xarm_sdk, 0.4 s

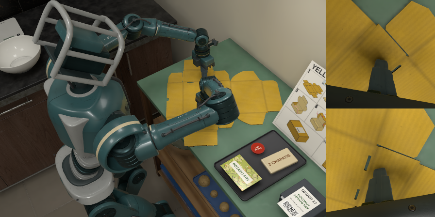R 464 -55 18, -1 6 -100, 0 -100 -6, 0. L 607 164 19, 0 -8 -100, 0 -100 8, 0. Base. Camera -128 -897 1243, 29 61 -74, 85 -52 -10
right.set_servo_cartesian([463.6, -55.2, 17.5, -176.3, 0.6, -0.1])
right.set_gripper_position(0)
left.set_servo_cartesian([606.5, 163.6, 18.8, 175.5, -0.1, 0.0])
left.set_gripper_position(0)
base.move(0.0, 0.0, 0.0)

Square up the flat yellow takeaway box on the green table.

right.set_servo_cartesian([463.6, -55.2, 11.5, -176.4, 0.6, -0.1])
left.set_servo_cartesian([606.5, 163.6, 12.8, 175.6, -0.3, 0.0])
left.set_gripper_position(7)
base.move(-0.1, -0.2, 0.0)
